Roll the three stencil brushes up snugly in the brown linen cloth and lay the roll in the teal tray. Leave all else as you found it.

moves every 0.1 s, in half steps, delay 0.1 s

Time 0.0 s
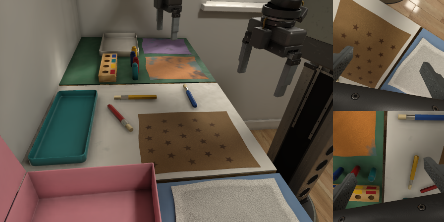C534 R502561456500600500541500409110e509479515 L555560369500600500541500409110e572476312

hold
B505500500
B516500500
B526500500
B526500500
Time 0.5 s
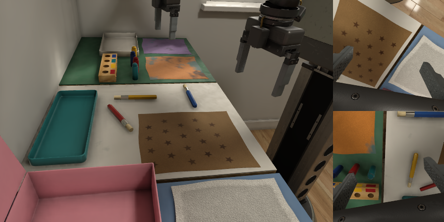C534 R499560454499600500541500409110e506479514 L552559368499600500541500409110e569476311

B516500500
hold
hold
hold
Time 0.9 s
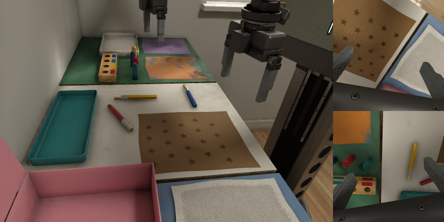C534 R493561452500600500541500409110e500479511 L546560365500600500541500409110e562476308

hold
hold
hold
hold
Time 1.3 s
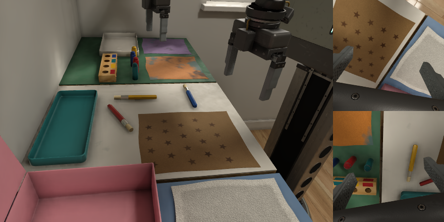C534 R493561451500600500541500409110e500479511 L546560365500600500541500409110e563476308

hold
hold
hold
R524526485503470498460e495488473 L487506487500460500460e517468504
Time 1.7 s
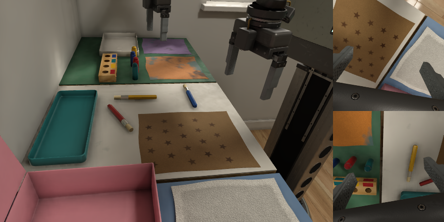C534 R494561452500600500541500409110e500479511 L547560365500600500541500409110e563476308

R554548473507440496460e482488445 L478508476500418500460e522462501
R570556466508428495460e474502427 L477508470500400500460e514484492
R568556465507428496460e470516422 L478510469500400500460
R564558467507430496460 L475512471500402500460e507502489
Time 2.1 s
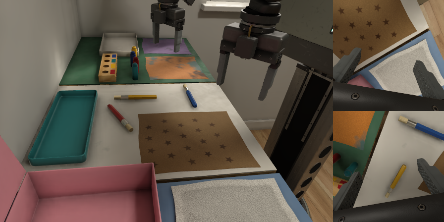C534 R504570446501600505575503434083e497478501 L542562360500600500584499446079e565472308

R564558470508430495460 L474510474500402500462e509496492
R564556470508430495500 L476508473501402502500e509502488
R564556467507430496500 L478508472501402502500
R565556464507430496500 L477510470500402500500
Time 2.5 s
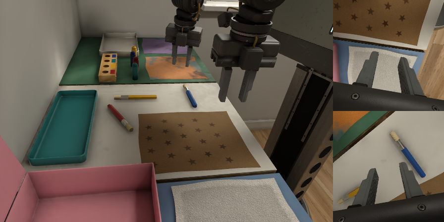C534 R518583440500599512598502481036e491483479 L537564354500600500599500516034e567472305

R560554468507434496500 L475512471500400500500
R538532481505458497500 L475512471500400500500
R513510494 L477510474500402500500e503498498
L477508474497402499500e502490503
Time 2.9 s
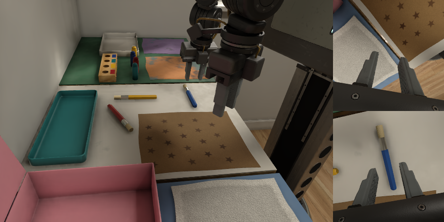C534 R528592434497599516598500519036e490493457 L532567348500600501562499578034e567477301

L475508475498402501500e501504497
L474510474500400500500
L476512468500400500500
L477510470500402500500e499504498
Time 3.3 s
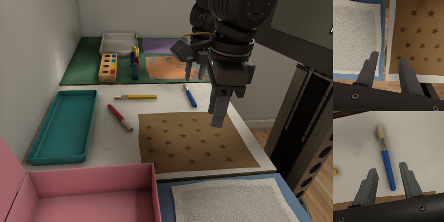C534 R528592434497599516598500519036e490493456 L526568342500600500493500600034e567478301

L476510473500402500500e499496503
L477508474498400501500
L476510473498402501500
L475510471500402500500e494522494
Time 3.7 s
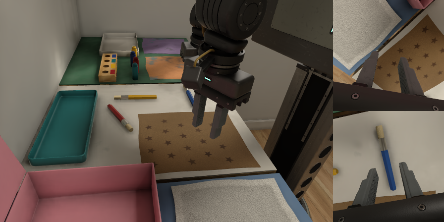C534 R528592434497599516598500519036e490493456 L521570336500600500428500569034e567480300

L477512470500402500500e497504502
L477510470500402500500e495506503
L477508474500406500500e494516499
L486506485500442500500
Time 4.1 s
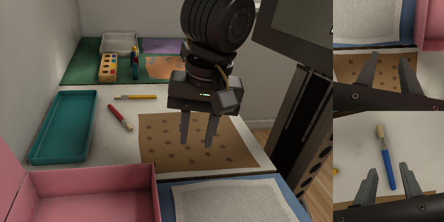C534 R528592434497599516598500519036e490493456 L516573329500600500400500504034e566483299

L494502494500480500500
hold
hold
L501500502
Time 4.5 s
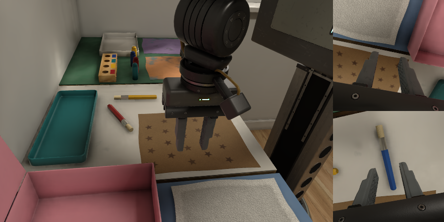C534 R528592434497599516598500519036e490493457 L515573328500600500401500487034e565484299

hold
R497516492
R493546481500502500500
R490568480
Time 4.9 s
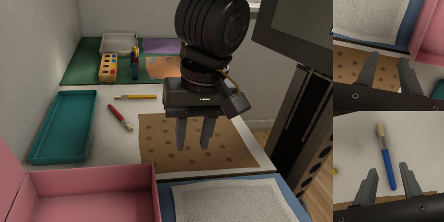C534 R528594433497599516598500518036e490494456 L515573328500600500401500487034e565484299

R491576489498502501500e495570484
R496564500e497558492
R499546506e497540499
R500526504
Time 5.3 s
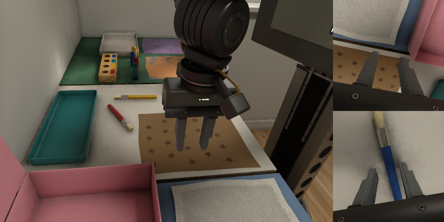C534 R526609431497599516599500517036e489508453 L514574328500600500401500487034e565484299

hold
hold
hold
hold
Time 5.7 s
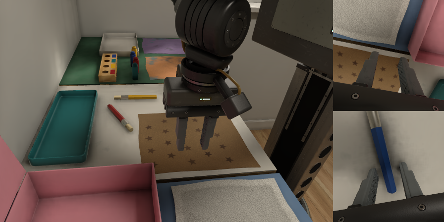C534 R526610432497599515598500517036e488510453 L515574328500600500401500487034e565484299

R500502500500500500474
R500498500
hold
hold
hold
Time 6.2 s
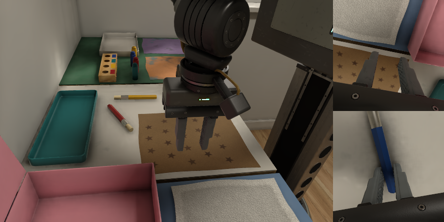C534 R526610432497599515598500517017e488510453 L515574328500600500401500487034e565484299

R501490497
R498450489
R494416471
R488432435500502500500
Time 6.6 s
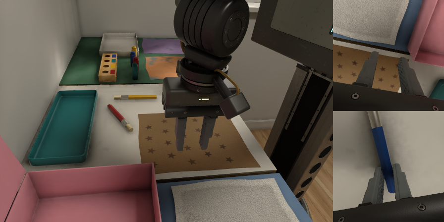C534 R525603430497599515599500517016e489506453 L514574328500600500401500487034e565484299

R480470399
R474494382502504499500
R473500380e530496423
R476500381498502501500e538490417
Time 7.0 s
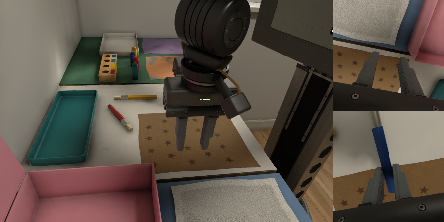C534 R520597405499599516599499515016e494497439 L514574328500600500401500487034e565484299

R476500381498502501500e548482411
R477502380498504501500e553492411
R475508384e552514416
R481536416e535546438
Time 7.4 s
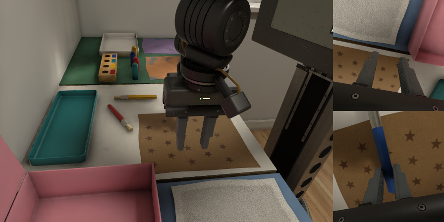C534 R516597383499599516599499513016e502495425 L515573328500600500401500487034e565484299

R488562454
R494560483
R498544497
R501522502
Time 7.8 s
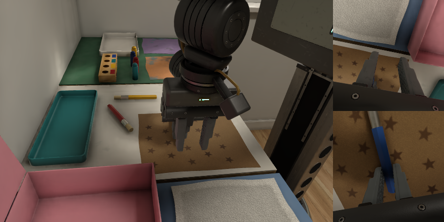C534 R514607373499599516599499513016e508506415 L514574328500600500401500487034e565484299

hold
hold
hold
R499500503500502500520
hold
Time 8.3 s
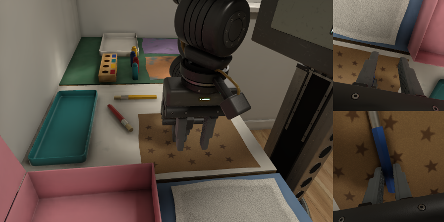C534 R514609374498599515599500513016e508508414 L515574328500600500401500487034e565484299

hold
hold
hold
hold
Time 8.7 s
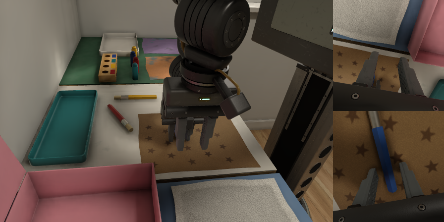C534 R514609374498599515599500512036e508508415 L515574328500600500401500487034e565484299

R500492500
R498452504
R491414512500494500500
R474426537499470498500
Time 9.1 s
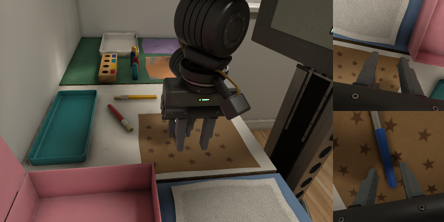C534 R513603374498599515599500513036e507505415 L514574328500600500401500487034e565484299

R456462562497446495500e464448567
R443486578496434493500e457458583
R437494584496430493500e459466586 L498500501
R438496583496430493500e463472591
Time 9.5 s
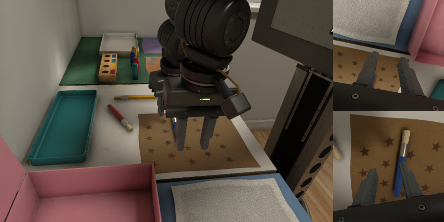C534 R504595388496599512587498550036e501493429 L515574328500600500401500487034e565484299

R441494584496430493500e468474593
R441494584496432493500
R440494585494430494500e471496605
R440496585494430494500e471514612
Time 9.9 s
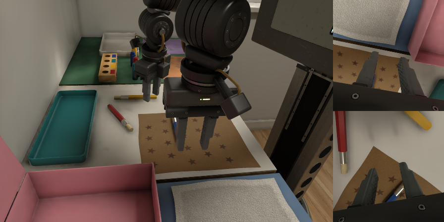C534 R491593406496600506550497586036e493488449 L515573328500600500401500487034e565484299

R441496586496430493500e479516610
R440494585496430493500e485520606
R444494577495434496500e494514589
R467498549496458498500
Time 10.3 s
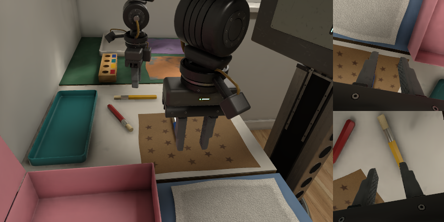C534 R478592424500600501501499600036e489491472 L515573328500600500401500487034e565484299

R490500518
hold
hold
hold
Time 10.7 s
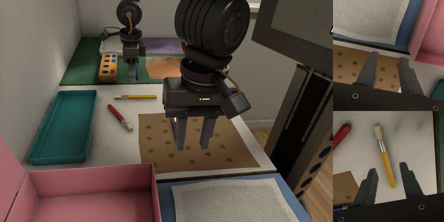C534 R475592428500600500489500599036e489491480 L515574328500600500401500487034e565484299

R515526493
R528554485
R524568485
R514566492
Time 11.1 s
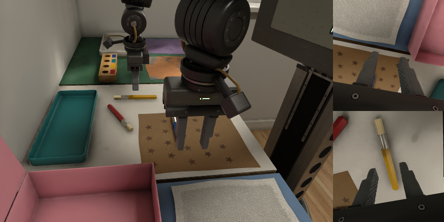C534 R479600426500600500489500599036e488495477 L515573328500600500401500487034e565484299

R506552499e493550493
R503534501e496542500
R499518503e498524501
R500506500e499508503
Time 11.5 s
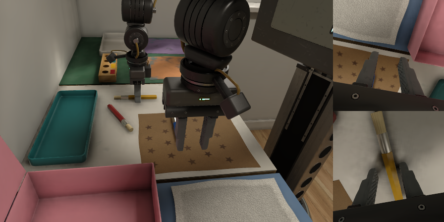C534 R480610426500600500489500599036e486506476 L515574328500600500401500487034e565484299

hold
hold
R501498502502500499473
hold
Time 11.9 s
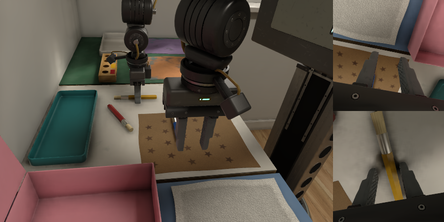C534 R480610425500600500489500599036e486506476 L515574328500600500401500487034e565484299

R500500500
hold
hold
hold
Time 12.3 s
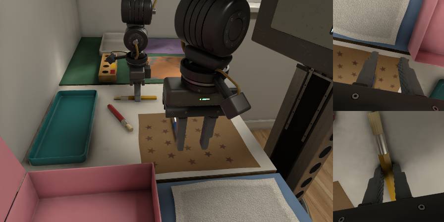C534 R480610425501600500489500599016e486506475 L515573328500600500401500487034e565484299

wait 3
R500498500
R502492499
R506454494498498501500
R514420484498492501500
R530432465500468500500
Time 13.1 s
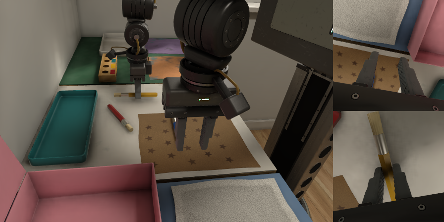C534 R481601424500600499487501599016e487500477 L514574328500600500401500487034e565484299

R547466447502444499500
R556490435502432499500
R560498430500430500500e511484423
R564500429500430500500
